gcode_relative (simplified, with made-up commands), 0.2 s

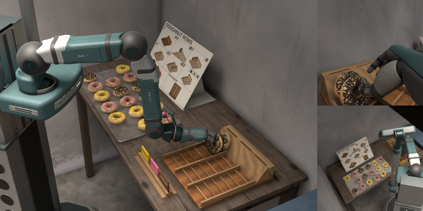R 659 213 872, 53 58 -61, 84 -31 43, 20, tips 15 23 124, 15 71 125, 7 44 72. Base. Camera 836 -1047 1903, -25 78 -57, 95 31 1

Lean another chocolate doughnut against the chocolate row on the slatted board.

G91 G1 X-33.9 Y18.2 Z11.9 A-3.3 B1.8 C3.3 S20.4
